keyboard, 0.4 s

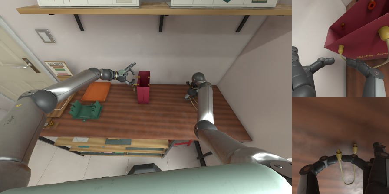R 378 644 528, 12 99 4, 94 -13 33, 8, tips 0 -16 128, 23 87 141, 0 9 131, -23 87 140. L -94 496 638, 78 44 44, -1 72 -69, 26, tips 0 23 129, 23 -103 129, 0 -21 130, -23 -103 129. Base. Camera 667, 0 76 65, 100 0 0

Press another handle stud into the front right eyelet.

R> a7 r1 s3 i2 q1 x8 thumb 0 2 -1 index 0 -1 0 middle 0 -3 -2 ring 0 -1 0 L> x1
